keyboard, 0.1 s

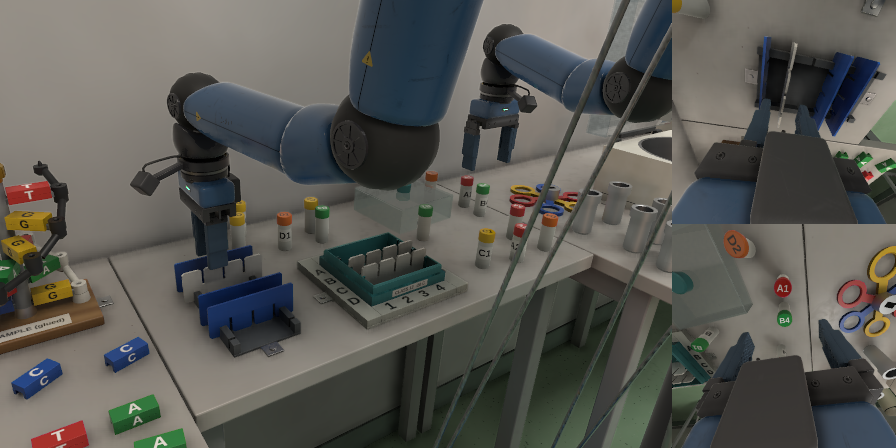R 319 327 1041, 0 100 0, 84 0 55, 94. L -175 374 696, 0 100 0, 55 0 -84, 38. Base. Camera 452, 1 42 91, 100 -3 0

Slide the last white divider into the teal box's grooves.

L> f10 w1 x38
